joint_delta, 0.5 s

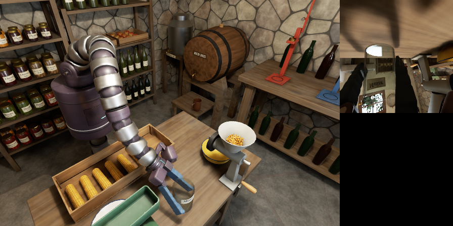R joints -31 26 30 17 -87 -11 35, 774 93 57, 67 38 -64, -49 87 1, 98. Torso joints 310. Camera 1051 -277 820, -58 54 -60, 68 74 1

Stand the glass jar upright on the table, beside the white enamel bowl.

R495500503500501500496490
